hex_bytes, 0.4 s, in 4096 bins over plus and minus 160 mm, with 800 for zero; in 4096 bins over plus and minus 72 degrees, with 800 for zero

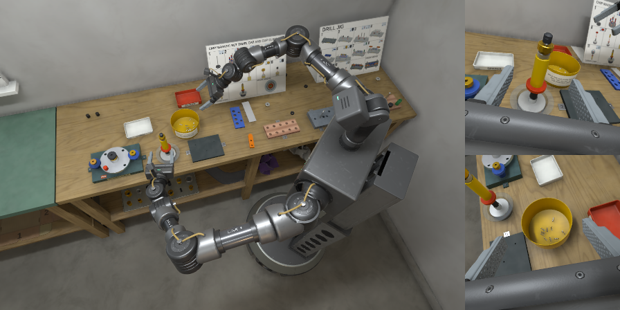R -110 1014 855, -71 69 -14, -19 0 98, 108. L -268 1059 570, -8 21 98, 100 1 8, 80. Base. Camera 1244, 4 88 48, 100 -4 0

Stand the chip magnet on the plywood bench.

8008008008008008000398198017A680080080045E800800800
